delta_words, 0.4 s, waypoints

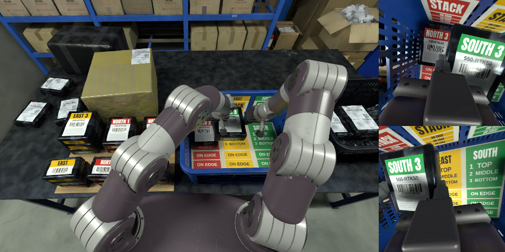R 279 697 507, -17 92 36, 99 15 8, 0. L 114 695 517, -8 93 37, 100 8 2, 0. Base. Head 0 55. Camera 890, 0 82 57, 100 0 0

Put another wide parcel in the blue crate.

R right 38 down 34 away 2 tipleft 1 L right 49 down 31 away 5 cw 1 tipright 1 B500500500
